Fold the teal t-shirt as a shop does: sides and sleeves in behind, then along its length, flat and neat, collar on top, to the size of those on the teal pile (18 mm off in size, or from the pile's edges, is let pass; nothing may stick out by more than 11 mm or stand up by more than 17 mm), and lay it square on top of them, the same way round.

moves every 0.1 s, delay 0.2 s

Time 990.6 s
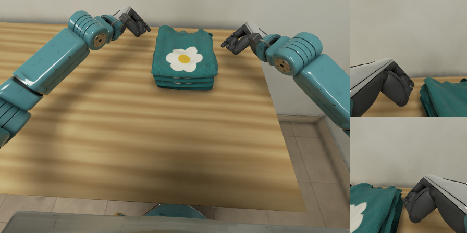C559 R539585367438568538530476592000t521544580i517547624m506543574e606578271 L474585389566568534522526406000t521456581i517452625m506456574e406573291

R501500492 L503494500
R500500491 L504493500
R499501489 L505492500
R499501488 L507492500
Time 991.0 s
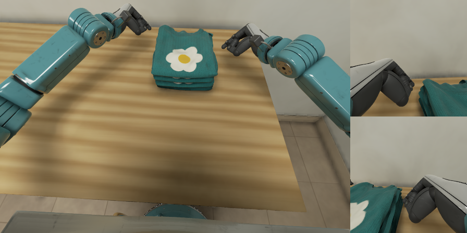C559 R539585365438568538530476592000t521544580i517547624m506543574e606578269 L475583389566568534522526406000t521456581i517452625m506456574e406573292

R499500487 L508493499
R498500487 L509494499
R498501487 L510495499
R497502486499500500500 L511495500
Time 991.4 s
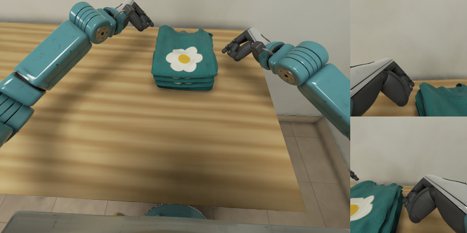C559 R539585360438568538530476592000t521544580i517547624m506543574e608579266 L478580388566567534522526406000t521456581i517452625m506456574e408572293

R496502486 L512496500
R494502486 L512497499
R494503488 L511499499
R494504490 L510500499
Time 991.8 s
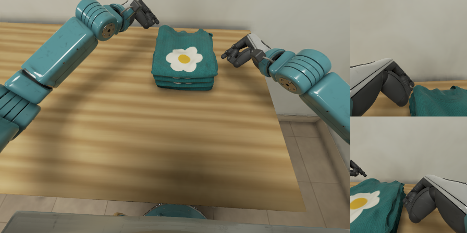C559 R537586354438569538530477592000t521544580i517547624m506543574e609580263 L483578388566567534522526406000t521456581i517452625m506456574e411572294

R494504493 L507502500
R494504496 L506505500
R494505498 L505506500
R494504499 L503506500
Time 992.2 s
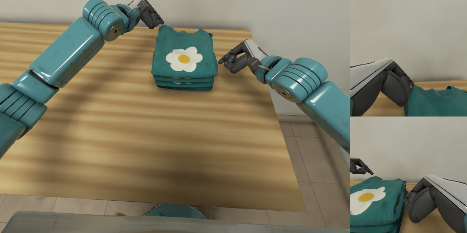C559 R535587350438569538530477592000t521544580i517547624m506543574e609582261 L487578388566568534522526406000t521456581i517452625m506456574e414572295

R495503500e498500502 L501507500
R496503500 L500509500
R497502501 L500509500
R496501501 L500509500
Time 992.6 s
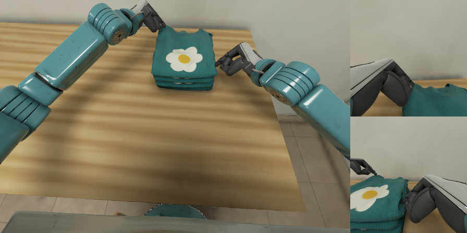C559 R533589349438569537530477593000t521544580i517547624m506543574e607584261 L488581388566567534522526406000t521456581i517452625m506456574e415574295

R495501500 L500508500
R495501500 L500507500
R495501500i500501500 L500506500
R496501500 L500506500
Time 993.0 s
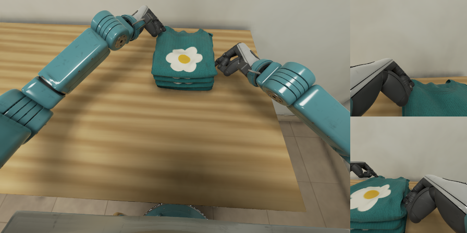C559 R531589350438569538530477592000t521544580i517548624m506543574e606584262 L488585388566567534522526406000t521456581i517452625m506456574e416576294

R496501500i500499500 L500505500
R496501500i500499500 L500503500
L500502500
hold
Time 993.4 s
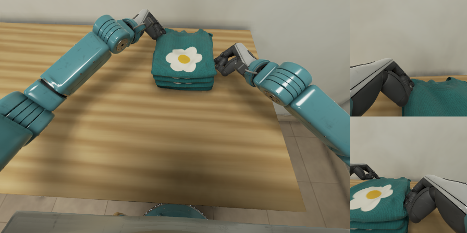C559 R529589350438569538530477592000t521544580i517548624m506543574e605585263 L488587388566568534522526406000t521456581i517452625m506456574e416577294

Ri500501500
hold
hold
hold
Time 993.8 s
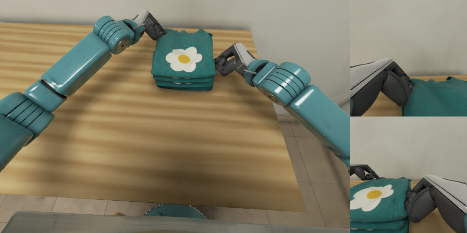C559 R529589350438569538530477592000t521544580i517547624m506543574e605585263 L488587388566567534522526406000t521456581i517452625m506456574e416577293

hold
Ri499503501
hold
Ri499503501
hold
R500499501 L500501500
R500497501 L500502500
R501496500 L500503501
R502495500
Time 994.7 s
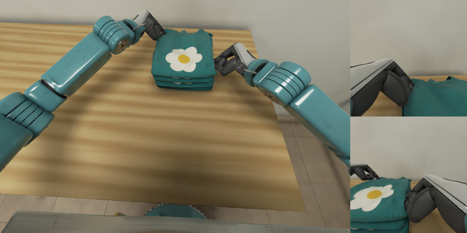C559 R529589350438569537530477593000t521544580i517548625m506543574e605585263 L488588388566568534522526406000t521456581i517452625m506456574e416577293

R503496500i500499500 L501502501
R505497500 L501502502
R507498500 L500502503
R508498500 Li500499500
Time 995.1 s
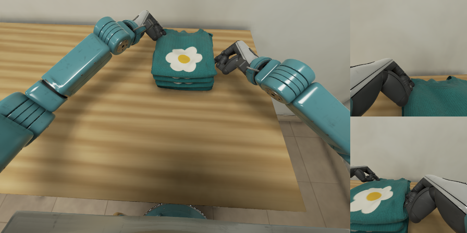C559 R530587350438569537530477593000t521544580i517549625m506543574e605584264 L488588388566567534522526406000t521456581i517453624m506456574e416577293

R508499500 L501502502
R509499500 L501502502i500497501
R510499500 L501501502i500498501
R511498500 L500501502
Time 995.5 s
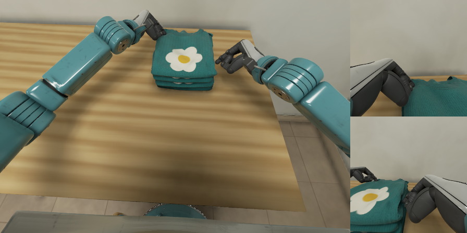C559 R533587349438569537530477593000t521544580i517548625m506543574e608583262 L488588389566567534522526406000t521456581i518454624m506456574e417577294

R511497500 Li499497501
R510496500 Li499496501
R506498500
hold
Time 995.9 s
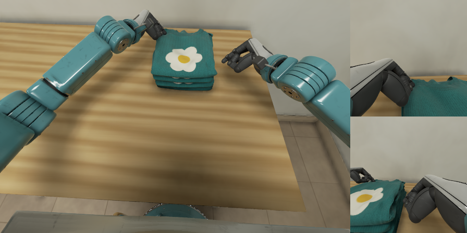C559 R537586349438569538530477592000t521544580i517548625m506543574e611581260 L488588389566567534522526406000t521456581i518454624m506456574e417576294

R500500500
Li499495502
L500500501
R500500501501499499500 L500496501i499494502e497495503
R500500502501498498500 L500492501
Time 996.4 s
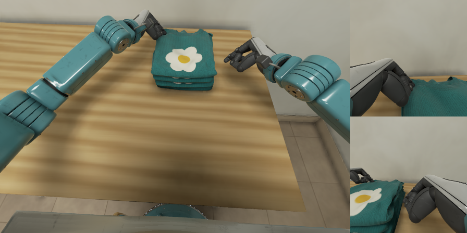C559 R539585349438569537530477593000t521544580i517548625m506543574e612580260 L488588389566567534522526406000t521456580i518454624m506456574e417576294

R501500503502497498500 L499490501
R501500503502497498500 L499489500i500501500
R501500503502497497500 L497490500i500503499
R500500504503496497500 L495492500
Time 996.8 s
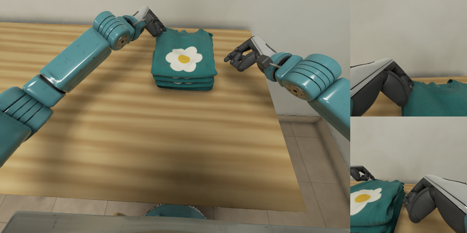C559 R539585350438569537527474593000t521544580i517548625m506543574e613579260 L488585390566568534522526406000t521456581i517449626m506456574e416574295

R501500504503495497500 L492492501i500502499
R501500504503495497500 L491493500
R500500505503495496500 L493495499501502500500
R500500505503495496500 L495498498501503502500i500502500
